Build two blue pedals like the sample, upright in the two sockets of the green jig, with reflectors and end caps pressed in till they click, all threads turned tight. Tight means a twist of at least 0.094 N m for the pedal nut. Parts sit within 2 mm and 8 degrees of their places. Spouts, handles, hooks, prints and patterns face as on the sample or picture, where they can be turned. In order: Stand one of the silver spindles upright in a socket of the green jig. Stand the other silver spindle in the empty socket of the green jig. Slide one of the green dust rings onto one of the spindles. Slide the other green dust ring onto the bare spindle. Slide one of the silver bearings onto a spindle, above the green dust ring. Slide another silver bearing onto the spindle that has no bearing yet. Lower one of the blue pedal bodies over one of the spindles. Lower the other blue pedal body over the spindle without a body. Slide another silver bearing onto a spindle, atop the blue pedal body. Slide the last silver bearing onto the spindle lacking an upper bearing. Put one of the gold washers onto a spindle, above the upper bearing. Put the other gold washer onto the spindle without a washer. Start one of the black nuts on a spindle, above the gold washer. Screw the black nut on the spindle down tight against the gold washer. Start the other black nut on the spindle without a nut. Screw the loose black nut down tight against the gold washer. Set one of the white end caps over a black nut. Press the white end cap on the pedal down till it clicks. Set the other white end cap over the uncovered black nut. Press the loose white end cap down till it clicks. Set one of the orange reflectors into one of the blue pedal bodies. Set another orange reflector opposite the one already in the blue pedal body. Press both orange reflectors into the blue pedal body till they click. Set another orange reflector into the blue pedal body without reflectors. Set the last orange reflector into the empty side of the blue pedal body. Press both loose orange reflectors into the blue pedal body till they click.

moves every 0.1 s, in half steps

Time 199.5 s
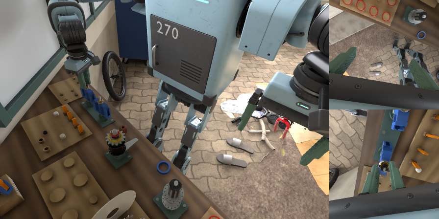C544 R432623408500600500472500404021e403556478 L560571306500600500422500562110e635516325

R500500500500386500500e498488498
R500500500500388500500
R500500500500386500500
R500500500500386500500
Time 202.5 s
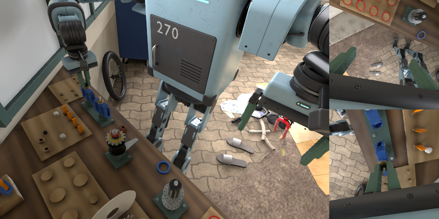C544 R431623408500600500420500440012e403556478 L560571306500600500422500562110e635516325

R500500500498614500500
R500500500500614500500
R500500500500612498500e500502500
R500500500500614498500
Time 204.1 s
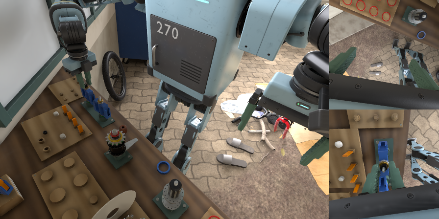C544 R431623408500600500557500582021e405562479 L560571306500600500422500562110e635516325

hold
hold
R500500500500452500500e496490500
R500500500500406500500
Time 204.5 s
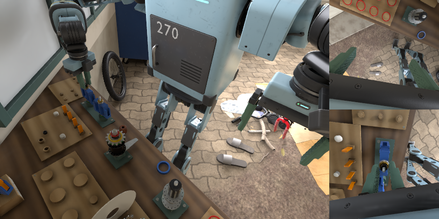C544 R431623408500600500537500593021e404562479 L560571306500600500422500562110e635516325

R500500500500388500500
R500500500500388500500
R500500500500386500500
R500500500500386502500e496488498
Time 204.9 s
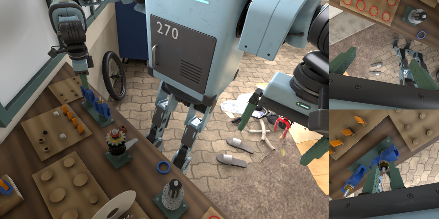C544 R431623408500600500456500590021e404560479 L560571306500600500422500562110e635516325

R500500500500386502500
R500498500502388500500
R500498500502388500500
R500500500500386500500
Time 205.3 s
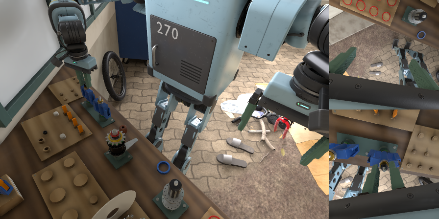C544 R431623408500600500404500528021e403558478 L560571306500600500422500562110e635516324

R500502500500386500500
R500500500500388502500e498488496
R500500500500388502500
R500500500500386500500
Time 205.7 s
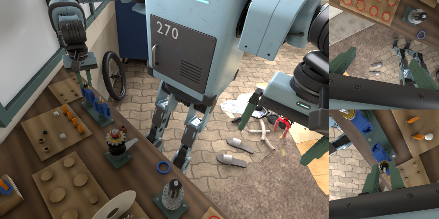C544 R432623408500600500415500447021e403556478 L560571306500600500422500562110e635516325

R500500500502386500500
R498498500500388502500
R500500500500388502500
R500502500502386500500e496488496
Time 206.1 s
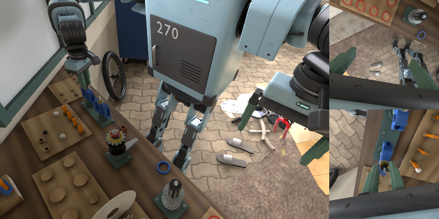C544 R432623408500600500482500402021e403556478 L560571306500600500422500562110e635516325

R500500500502386500500
R500498500500386500500
R502500500500388500500
R500500500500386500500
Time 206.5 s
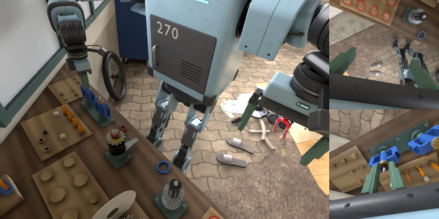C544 R432623408500600500561500421021e402554477 L560571306500600500422500562110e635516325

R500500500500386500500
R500500500500390502500e498490496
R500500500500410502500
R500500500500434500500
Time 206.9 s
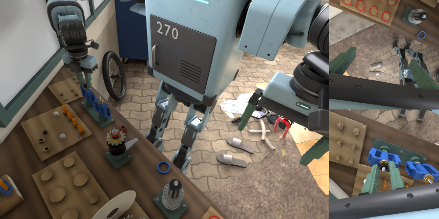C544 R431623408500600500597500475021e402552477 L560571306500600500422500562110e635516325

R500500500500462500500
hold
hold
R500500500500502500479
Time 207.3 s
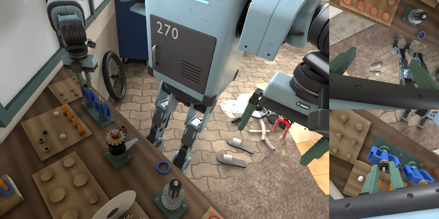C544 R431623408500600500600500492021e402552477 L560571306500600500422500562110e635516325

hold
hold
hold
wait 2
R500500500500546500500
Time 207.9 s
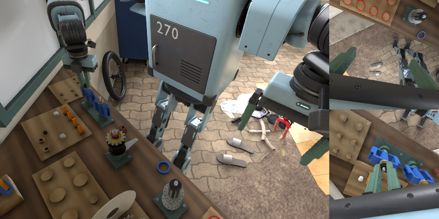C544 R431623408500600500600500491012e402552477 L560571306500600500422500562110e635516325

R500500500500592498500
R500500500500610498500
R500500500500614500500e500502500
R502500500500614500500
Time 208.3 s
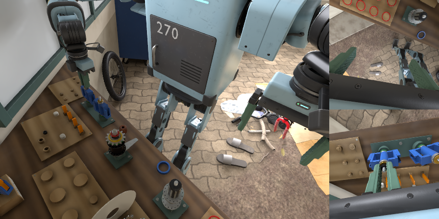C544 R431623408500600500568500426012e402554477 L560571306500600500422500562110e635516325

R502500500500614500500
R500500500500612498500
R500500500498612498500
R500500500498614500500
